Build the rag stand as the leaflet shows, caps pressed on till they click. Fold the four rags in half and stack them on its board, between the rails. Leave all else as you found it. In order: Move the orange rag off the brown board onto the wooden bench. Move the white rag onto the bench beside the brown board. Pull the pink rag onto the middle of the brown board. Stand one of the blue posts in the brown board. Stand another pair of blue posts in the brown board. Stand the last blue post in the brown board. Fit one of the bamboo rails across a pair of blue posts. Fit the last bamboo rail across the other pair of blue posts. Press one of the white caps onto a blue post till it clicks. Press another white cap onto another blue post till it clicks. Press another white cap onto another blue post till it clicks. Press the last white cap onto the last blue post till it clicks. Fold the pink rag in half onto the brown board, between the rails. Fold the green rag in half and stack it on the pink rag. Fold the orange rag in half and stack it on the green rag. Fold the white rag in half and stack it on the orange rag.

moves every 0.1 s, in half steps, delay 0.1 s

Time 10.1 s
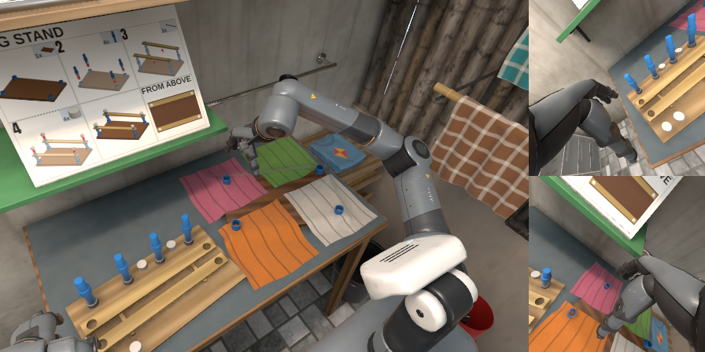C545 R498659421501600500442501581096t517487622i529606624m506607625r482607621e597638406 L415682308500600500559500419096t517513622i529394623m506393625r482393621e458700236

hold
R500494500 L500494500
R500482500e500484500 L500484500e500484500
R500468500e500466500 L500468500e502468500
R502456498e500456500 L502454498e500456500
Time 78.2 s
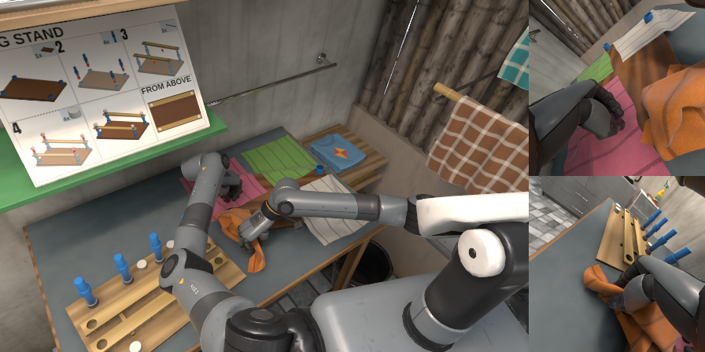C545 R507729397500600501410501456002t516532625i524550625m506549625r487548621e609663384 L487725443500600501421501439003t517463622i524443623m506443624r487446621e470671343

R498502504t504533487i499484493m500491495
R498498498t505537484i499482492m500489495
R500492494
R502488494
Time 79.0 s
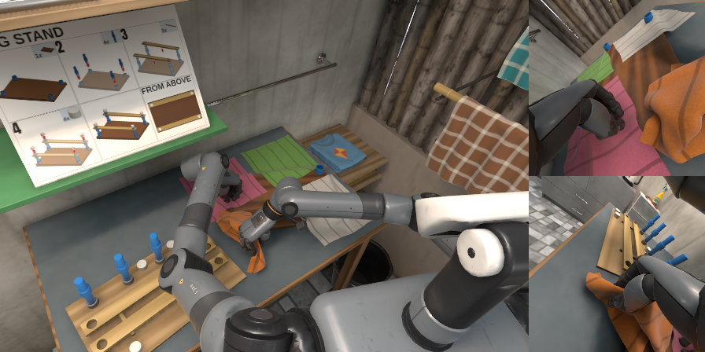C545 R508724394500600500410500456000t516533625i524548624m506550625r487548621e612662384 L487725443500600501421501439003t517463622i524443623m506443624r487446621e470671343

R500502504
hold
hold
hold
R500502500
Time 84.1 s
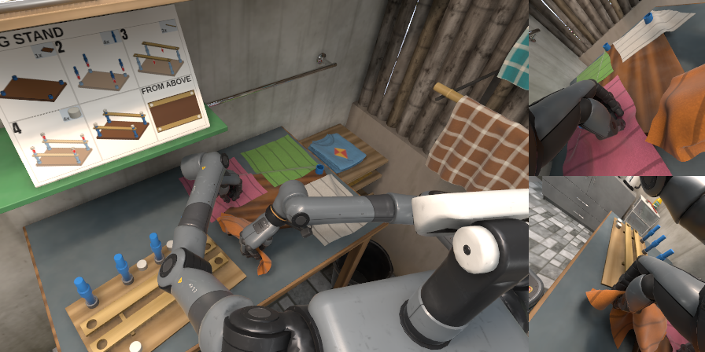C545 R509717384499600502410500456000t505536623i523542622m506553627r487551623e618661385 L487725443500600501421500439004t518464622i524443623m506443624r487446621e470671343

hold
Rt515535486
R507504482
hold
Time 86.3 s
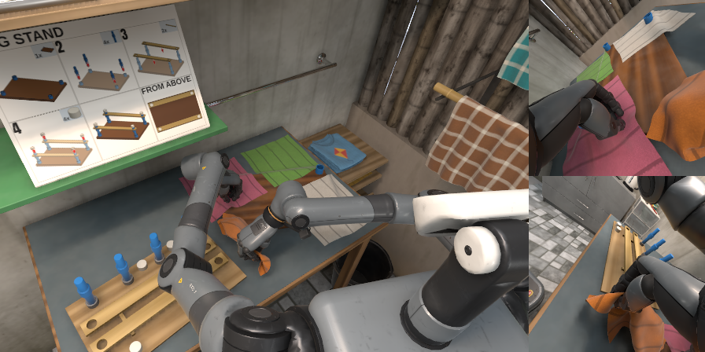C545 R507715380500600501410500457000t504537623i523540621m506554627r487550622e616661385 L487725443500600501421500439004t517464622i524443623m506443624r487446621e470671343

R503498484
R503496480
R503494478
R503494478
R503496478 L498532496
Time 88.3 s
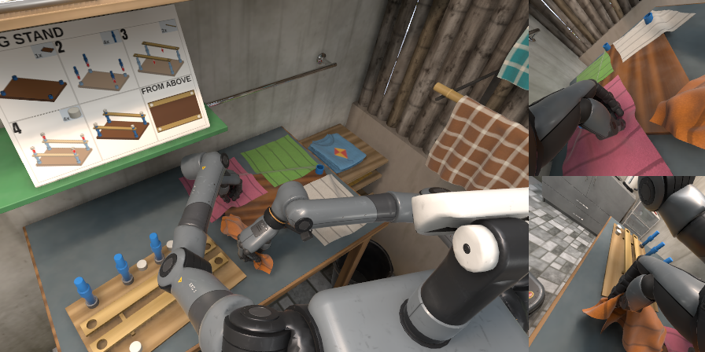C545 R508712378500600501410500457000t504539622i523536619m506555628r487550623e617659385 L487725443500600500421500439004t519464623i524443623m506443624r487446621e470671343

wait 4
R505494476
R506490472
R504488470
R504488470 L498530496
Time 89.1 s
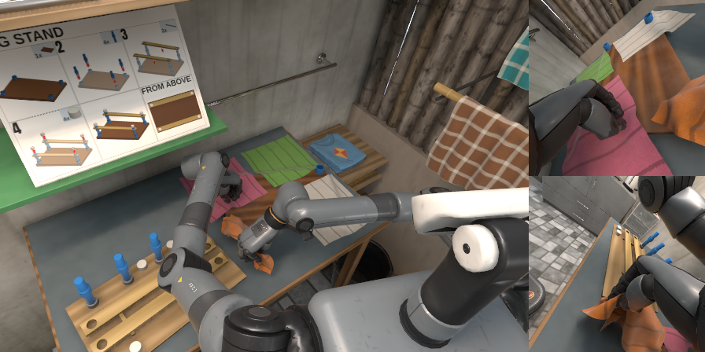C545 R508711377500600501410500457000t504539622i523536619m506555628r487550623e618659385 L487725443500600500421500439005t520464623i524442624m506443624r487446621e470671343

hold
R504494474
Li500499501
hold
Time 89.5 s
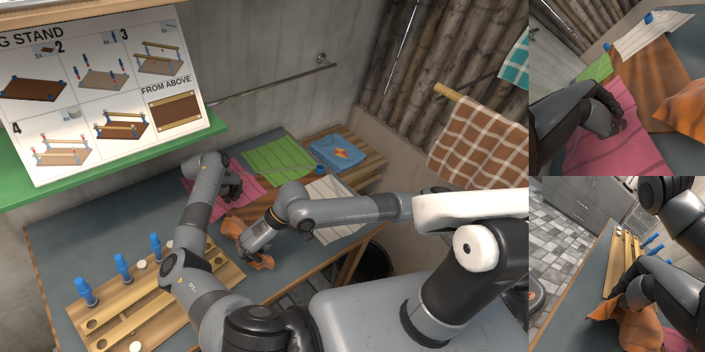C545 R508711376500600501410501457000t504539622i523536619m506554628r487551623e618659386 L487725443500600500421500439005t521465623i524442624m506443624r487446621e470671343

hold
hold
hold
hold
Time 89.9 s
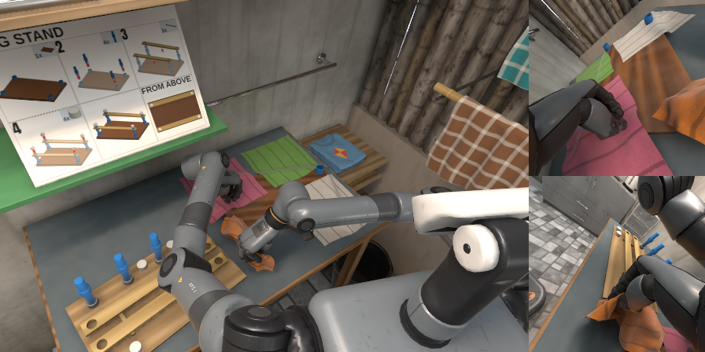C545 R508711376500600501410501457000t504539622i523536619m506554628r487551623e618659386 L487725443500600500421500439005t521465623i524443624m506443624r487446621e470671343

R502492472
R504488470
R504486468
R504488468 L496528498
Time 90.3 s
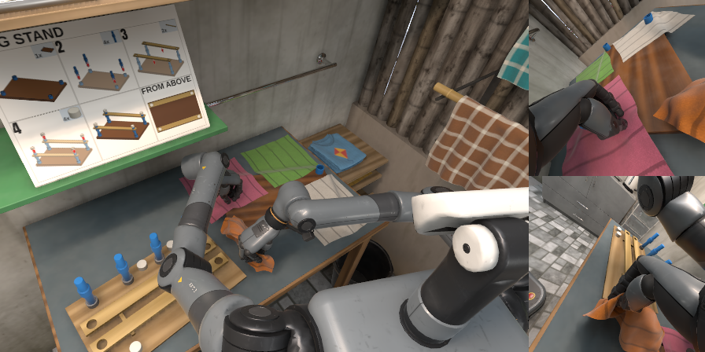C545 R508710376500600501410501457000t504539622i523536619m506555628r487551623e618659386 L487725443500600500421500439005t522465623i524443624m506443624r487446621e470671343

R504490472m500483491
hold
hold
hold
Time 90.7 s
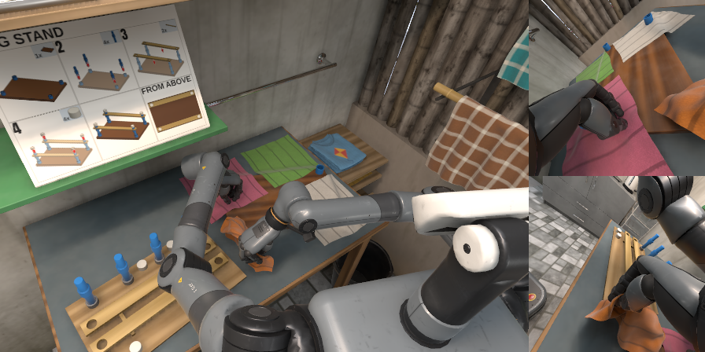C545 R509709375500600501410501457000t504539622i523537619m506554628r487551623e618658386 L487725443500600500421500439005t522465623i524443624m506443624r487446621e470671343

hold
hold
hold
hold
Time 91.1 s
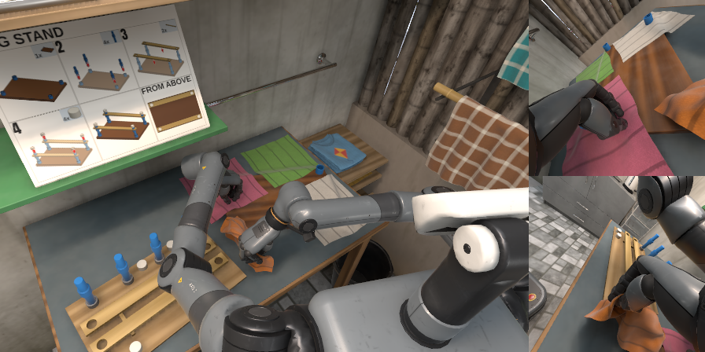C545 R509709375500600501410501457000t504539622i523537619m506554628r487551623e618658386 L487725443501600500421500439005t522465623i524443624m506443624r487446621e470671343

hold
hold
hold
hold
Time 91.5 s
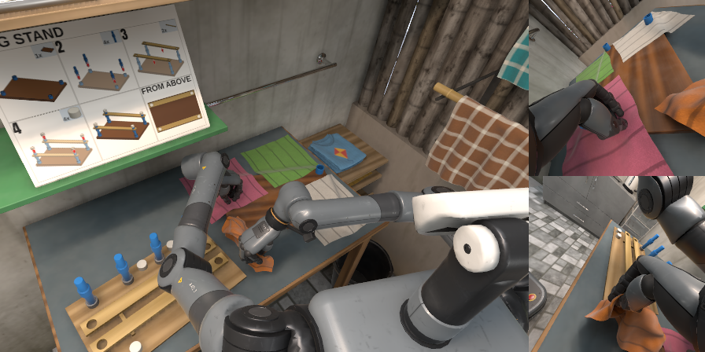C545 R509709374500600501410501457000t504539622i523537619m506554628r487551623e618658386 L487725443501600500421500439005t522465623i524443624m506443624r487446621e470671343

hold
hold
hold
hold
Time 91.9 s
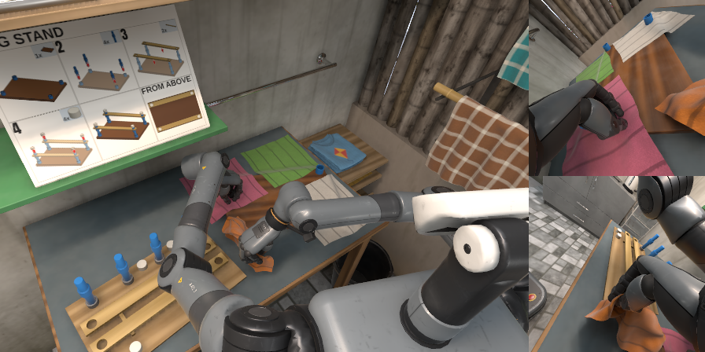C545 R509709374500600501410501457000t504539622i523537619m506554628r487551623e618658386 L487725443501600500421500439005t522465623i524443624m506443624r487446621e470671343

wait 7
R501490486496500504500
R498486496494500506500
R498484508493500510500
R497482518493502512500
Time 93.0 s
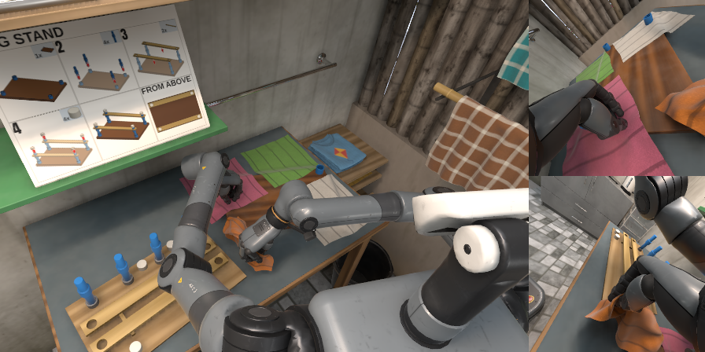C545 R508708375498600499409498458000t504539622i523537619m506554628r487550623e619659386 L487725443500600500421500439005t522465623i524443624m506443624r487446621e470671343

R498480528493502512500
R496478534493502512500 L496530500i500498501
R496478536493504512500
R498480540495506512500 L496532500
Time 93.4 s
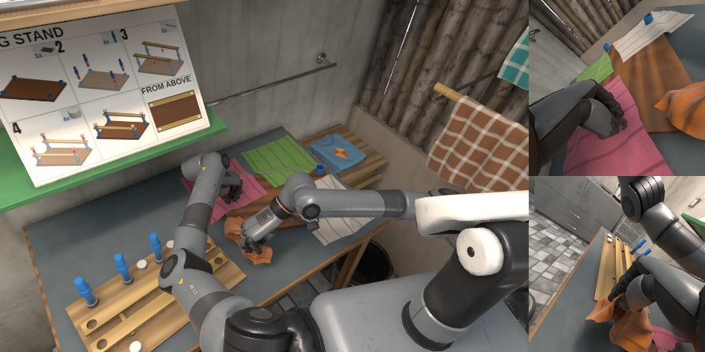C545 R508704380490599495409489459000t504539622i523537619m506555628r487548622e621659385 L487725443500600500421501439005t521465623i524443624m506443624r487446621e470671343

R499480540495506510500 L496534500
R498480540495506510500r500496498
R497480542495506510500
R499480540495506510500
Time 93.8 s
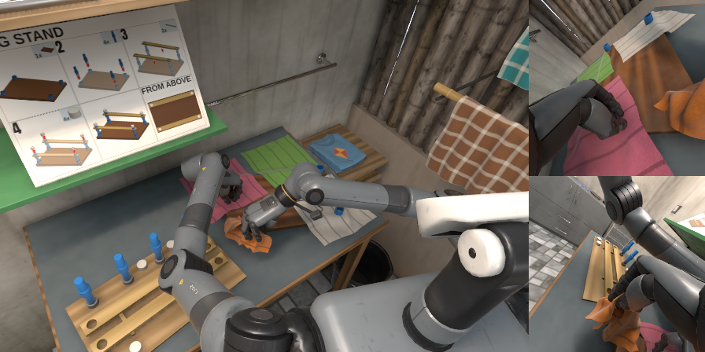C545 R508699387482598492409480464000t504540622i523537619m506555628r487547621e624659385 L487725443500600501421501439005t521465623i524443624m506443624r487446621e470671343

R499480540496506508500 L496536500
R499480540498508508500
R499480540498508508500
R499480540496506508500
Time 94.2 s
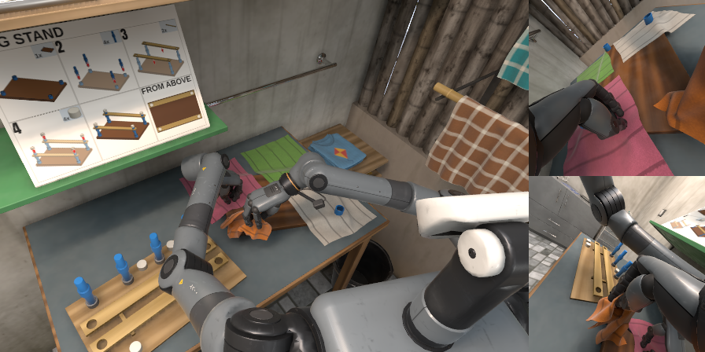C545 R508693394475596491409473469000t504540622i523537619m506555628r487547621e625659384 L487725443500600501421501439005t521465623i524443624m506443624r487446621e470671343

R498482538496504508500
R498484532498504508500e504492502
R498488526498504506500
R499492520
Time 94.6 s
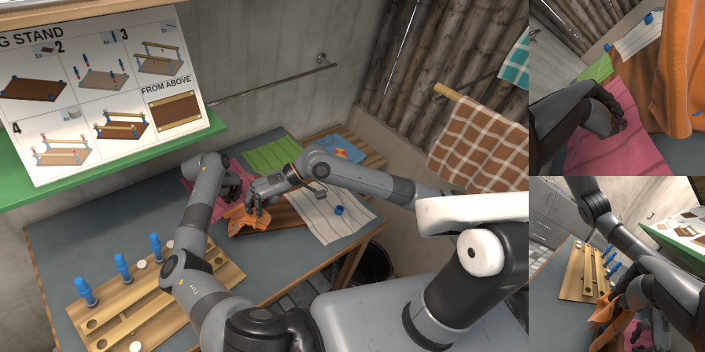C545 R507689401469594489410467473000t504540622i523537619m506555628r487546621e626659385 L487725443500600501421501439005t521465623i524443624m506443624r487446621e470671343

R497496512500502502500
hold
R500502508
hold
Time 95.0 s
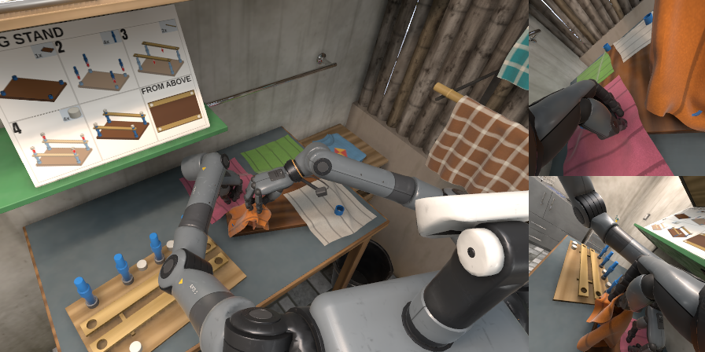C545 R507688402467594489410465474000t504540622i523537619m506555628r488546620e626658385 L487725443500600501421501439005t521465623i524443624m506443624r487446621e470671343

hold
hold
hold
hold
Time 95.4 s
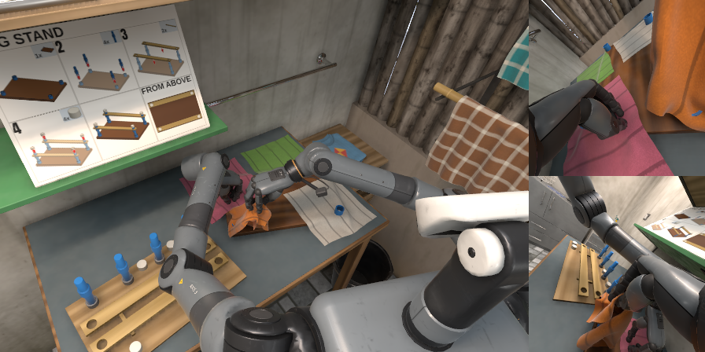C545 R507688403467594489410465474000t504540622i523537619m506555628r488546620e626658385 L487725443500600501421501439005t521465623i524443624m506443624r487446621e470671343

hold
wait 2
R498496508
R496492506
R496492506
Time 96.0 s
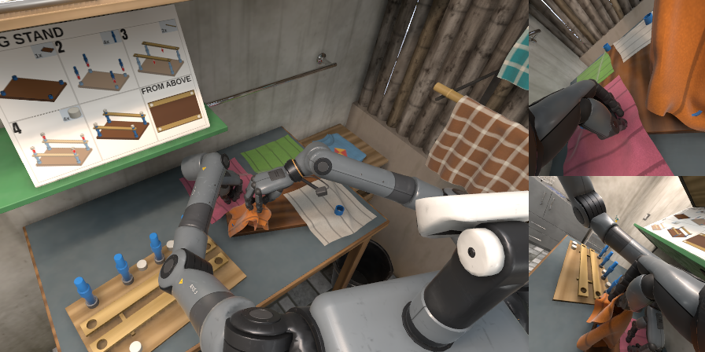C545 R507687403467594489410465474000t504540622i523537619m506555628r488546620e626658385 L487725443500600501421501439005t521465623i524443624m506443624r487446621e470671343

R496492506
hold
hold
R500496506
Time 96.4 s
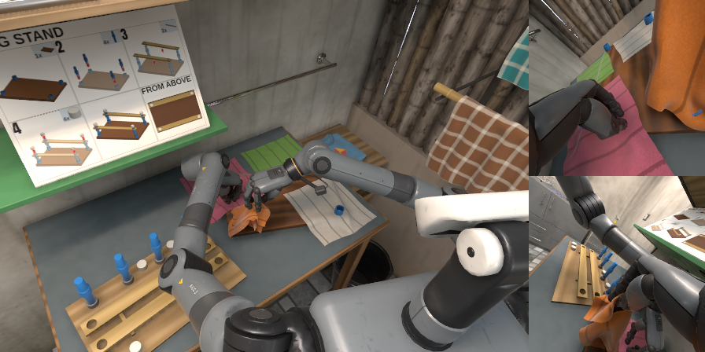C545 R507686402467594489410465474000t504540622i523537619m506555628r488546620e625658385 L487725443501600501421501439005t521465623i524443624m506443624r487446621e470671343

hold
hold
hold
hold
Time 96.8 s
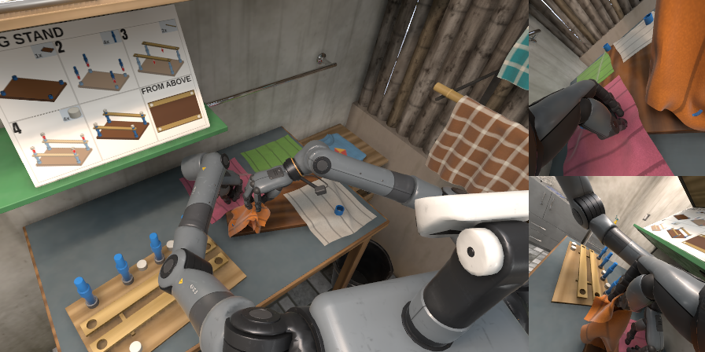C545 R507686402467594489410465474000t504540622i523537619m506555628r488546620e625658385 L487725443501600501421501439005t521465623i524443624m506443624r487446621e470671343

hold
R498494506
R498490506
R496486506
R496486506
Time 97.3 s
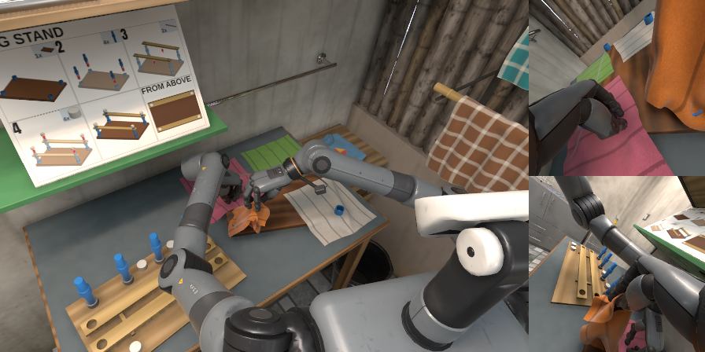C545 R506686402467594489410465474000t504540622i523537619m506555628r488546620e625658385 L487725443501600501421501439005t521465623i524443624m506443624r487446621e470671343

R498488506
hold
hold
L496534500
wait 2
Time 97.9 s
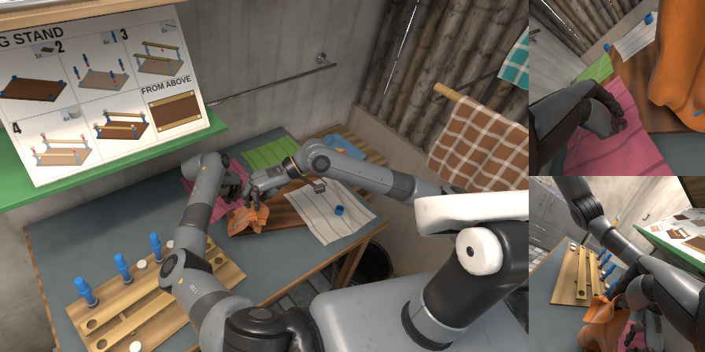C545 R506685402467594489410465474000t505540622i523537620m506555628r488545620e625657385 L487725443501600500421501439005t521465623i524443624m506443624r487446621e470671343

R500488504
R498484504
R496482506
R496482506
hold
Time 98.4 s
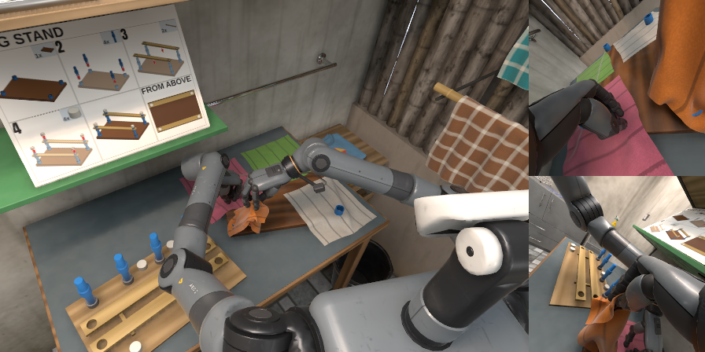C545 R505684402467594489410466474000t505540622i523538620m506555629r488545620e624657386 L487725443501600500421501439005t521465623i524443624m506443624r487446621e470671343

R502486504
hold
hold
hold
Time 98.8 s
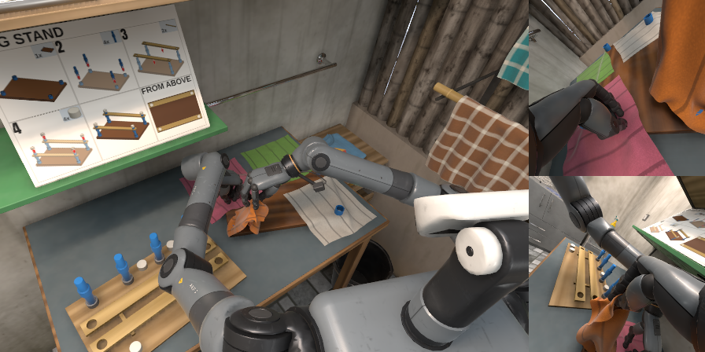C545 R505683402467594489410465474000t505540622i523538620m506555629r488545620e624656386 L487725443501600500421501439005t521465623i524443624m506443624r487446621e470671343

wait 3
R500486504
R498482504
R496480504
R496478504
hold
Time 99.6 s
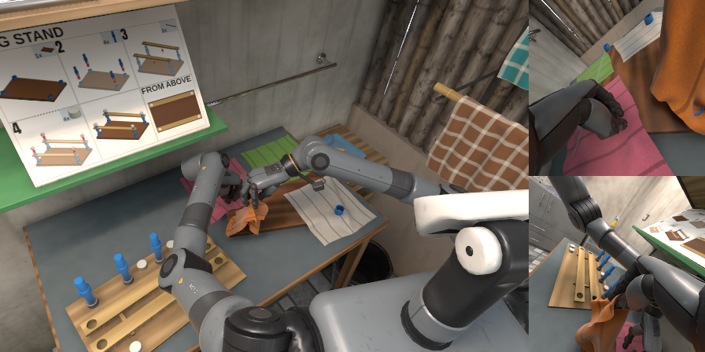C545 R504682402467594489410466475000t505540622i523538620m506555629r488545620e624656386 L487725443501600500421501439005t521465623i524443624m506443624r487446621e470671343

hold
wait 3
R500478502
R498474502
R498472504
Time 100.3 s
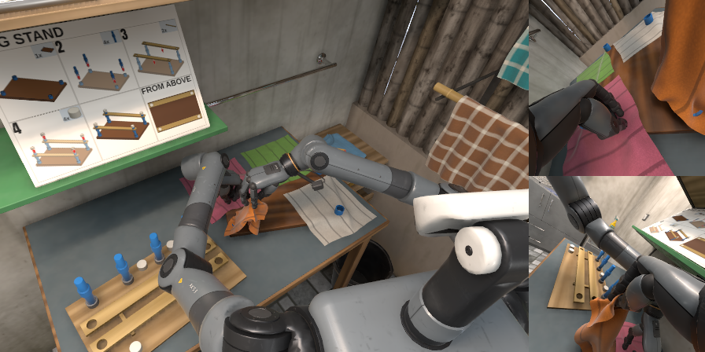C545 R504682402468594489409466475000t505540622i523538620m506555629r488545620e623656386 L487725443501600500421501439005t522465623i524443624m506443624r487446621e470671343

R496472502502500502500 L496532498
R498478502
hold
hold
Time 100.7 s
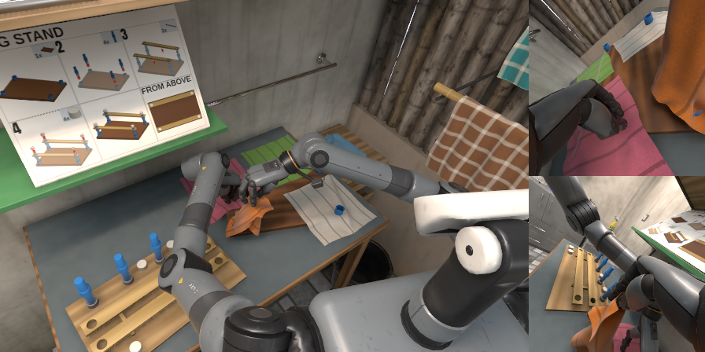C545 R503680402468594489410466474000t505540622i523539620m506555629r488544620e623655387 L487725443501600500421501439005t521465623i524443624m506443624r487446621e470671343

hold
hold
hold
hold
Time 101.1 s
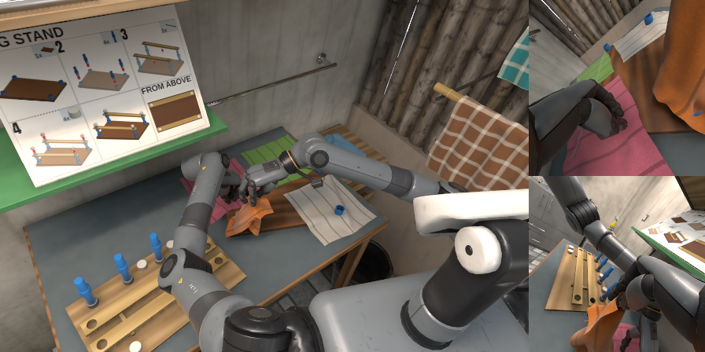C545 R503680402468594489410466474000t505540622i523539620m506555629r488544620e623655387 L487725443501600500421501439005t521465623i524443624m506443624r487446621e470671343

R500482502
R498478502
R496474502
R496476500
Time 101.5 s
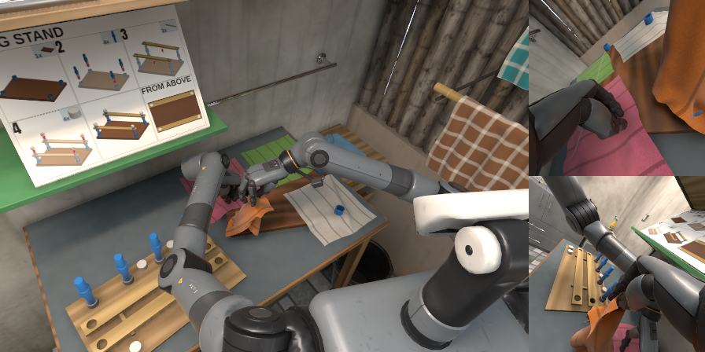C545 R503679402468594489410466474000t505540622i523539620m506555629r488545620e622655387 L487725443501600500421501439005t521465623i524443624m506443624r487446621e470671343

R498480500
hold
hold
hold
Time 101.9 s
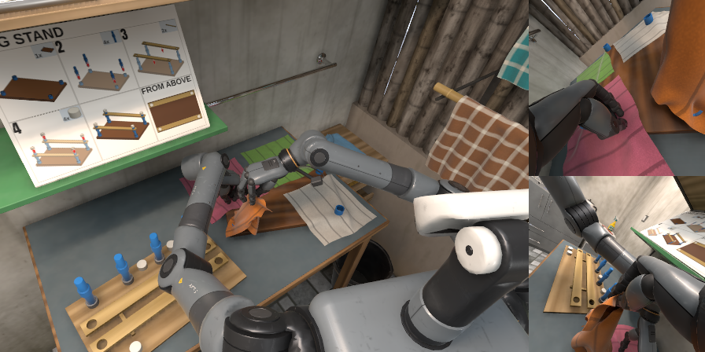C545 R503678402468594489410466475000t506540622i523539620m506555629r488545620e622654387 L487725443501600501421501439005t521465623i524443624m506443624r487446621e470671343

hold
hold
hold
R498482502
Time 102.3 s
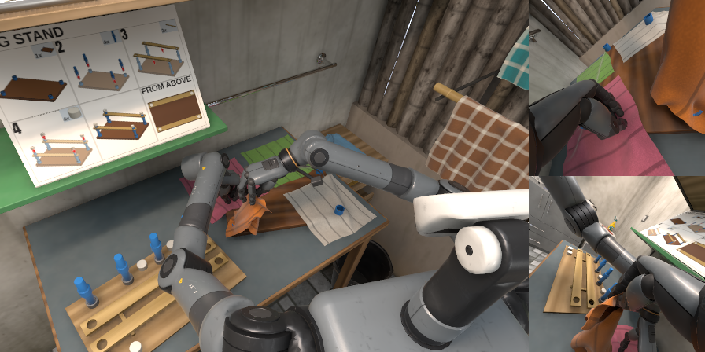C545 R503678402468594489410466475000t506540622i523539620m506555629r488545620e622654387 L487725443501600500421501439005t521465623i524443624m506443624r487446621e470671343

R498478502
R496474502
R496474502
hold
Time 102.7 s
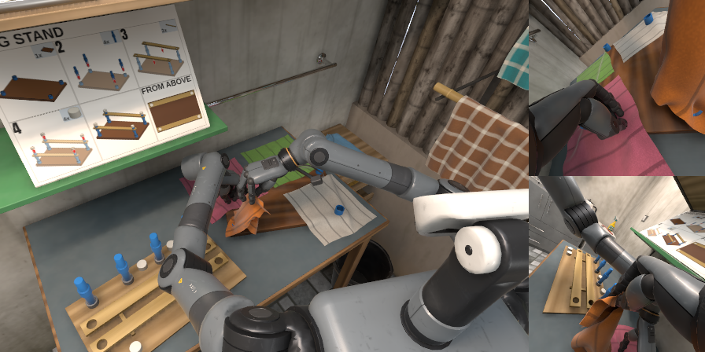C545 R502677402468594489409466475000t506540622i523539620m506555629r488544620e621653387 L487725443501600500421501439005t522465623i524443624m506443624r487446621e470671343

hold
R500478500
hold
hold
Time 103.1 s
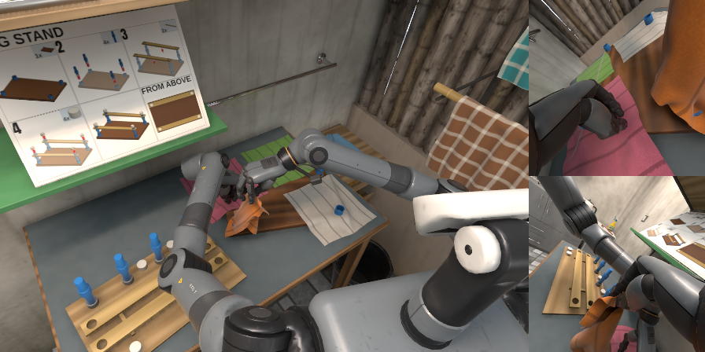C545 R502677401468594489409466475000t506540622i523539620m506555629r488544620e621653387 L487725443501600500421501439005t522465623i524443624m506443624r487446621e470671343

L496534498
L496536498
L496538498
hold
R500482504 L496540498
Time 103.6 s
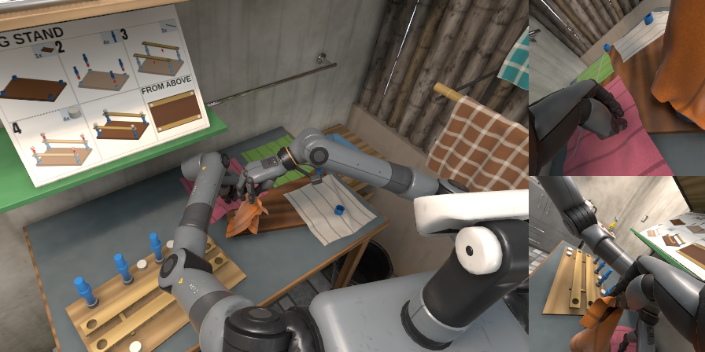C545 R502676401468594489409466475000t506540622i523539620m506555629r488544620e621653387 L487725443501600501421501439005t522465623i524443624m506443624r487446621e470671343

hold
hold
hold
hold
R492478507
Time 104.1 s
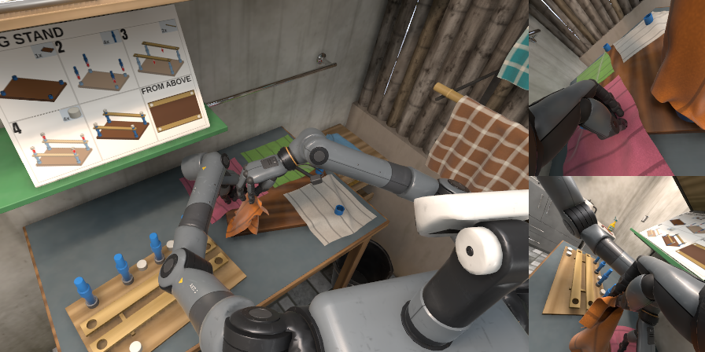C545 R502676401468594489409466475000t506540622i523539620m506555629r488544620e621653387 L487725443501600501421501439005t522465623i524443624m506443624r487446621e470671343

R485476511
R481474511
R483472511
R488474507
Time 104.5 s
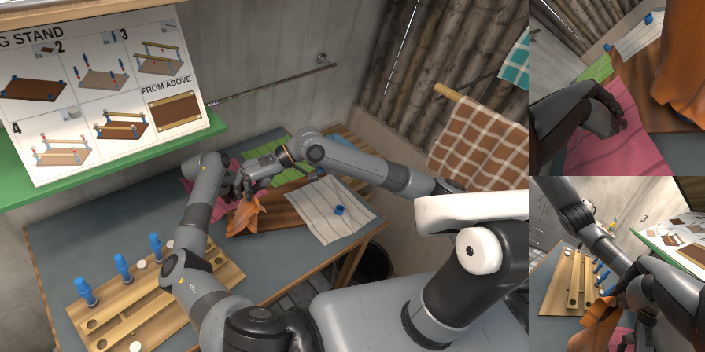C545 R500675403468594489409466475000t506540622i523539620m506555629r488544620e619653388 L488725443501600500421501439005t521465623i524443624m506443624r487446621e470671343

hold
R498478504
hold
hold
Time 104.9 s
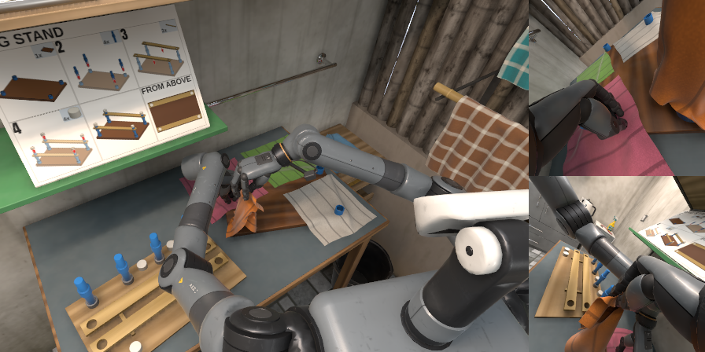C545 R498675403468594489409466475000t506540622i523539620m506555629r488544620e617652388 L488725443501600500421501439005t521465623i524443624m506443624r487446621e470671343

hold
R492476507
R485474511
R481472513
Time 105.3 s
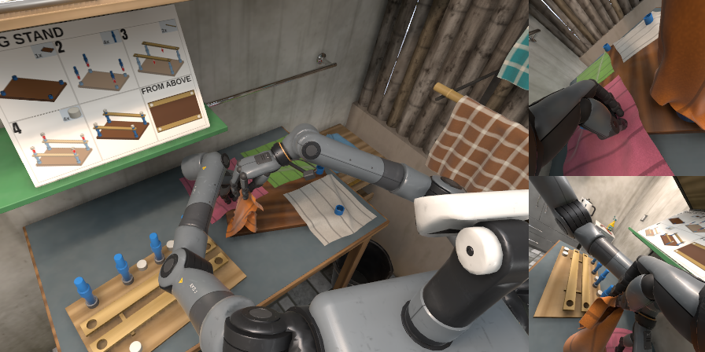C545 R498675404468594489409466475000t506540623i523539620m506555629r488544620e616652388 L488725443501600500421501439005t521465623i524443624m506443624r487446621e470671343

R481470511
R485472509
hold
hold
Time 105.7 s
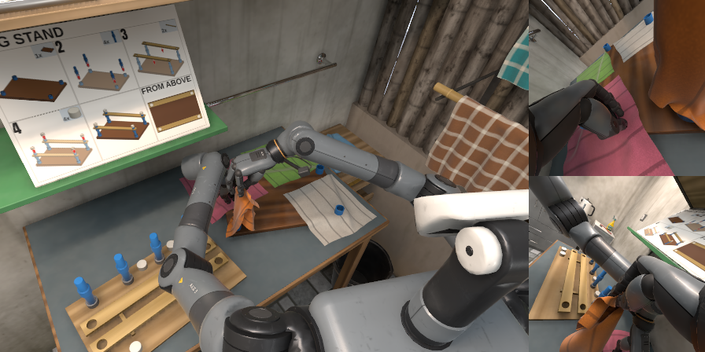C545 R495674405468594489409467475000t506540623i523539620m506555629r488544620e613651388 L487725443501600500421501439005t522465623i524443624m506443624r487446621e470671343

hold
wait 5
R494474508
R489470511
R485468513
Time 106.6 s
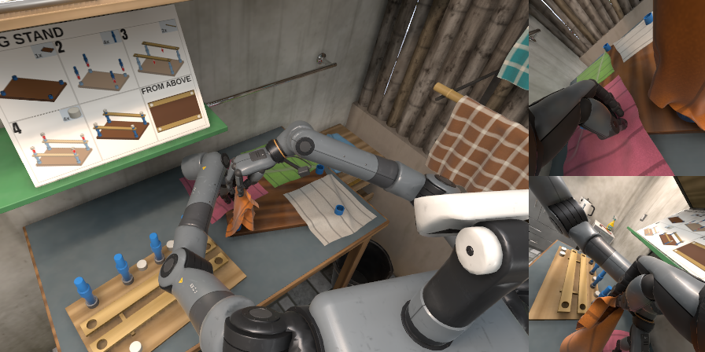C545 R495674405468594489409467475000t506540623i523539620m506555629r488544620e612651388 L487725443500600500421501439005t521465623i524443624m506443624r487446621e470671343

R485468513
hold
hold
hold
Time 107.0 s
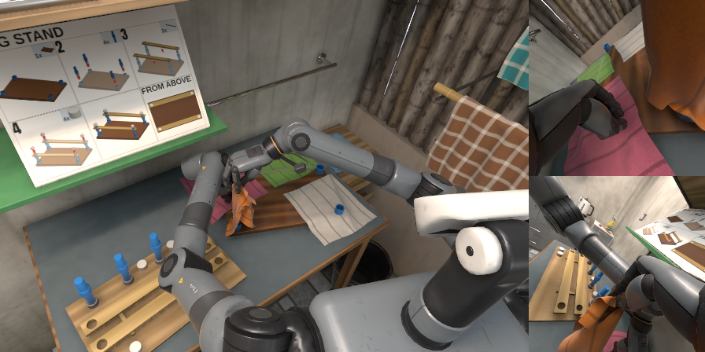C545 R493673407469594489409467475000t506540623i523539620m506555629r488544620e610650389 L487724443500600501421501439005t522465623i524443624m506443624r487446621e470671343

L496542496
hold
hold
R503472512
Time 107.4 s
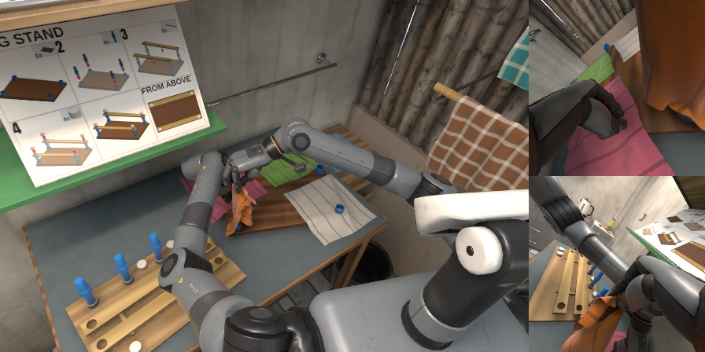C545 R493673407468594489409467475000t506540623i523539620m506555629r488544620e610650389 L487724443500600500421501439005t522465623i524443624m506443624r487446621e470671343

R509470521
R513472523
R513474523 L496546496
R509478519 L496544496
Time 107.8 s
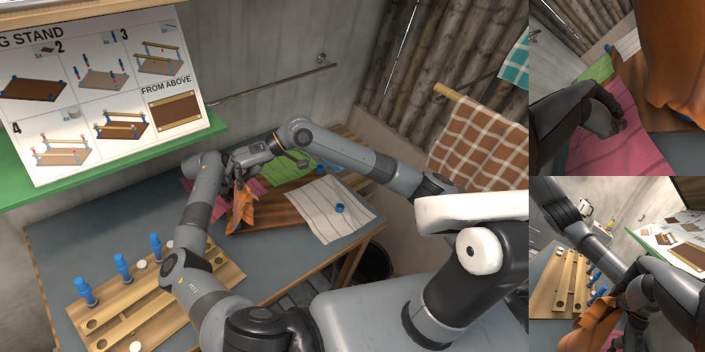C545 R494671409468594489409466475000t506540623i523539620m506555629r488544620e611650389 L487723443500600501421501439005t522464623i524443624m506442624r487446621e470670343

hold
hold
L496544496
hold
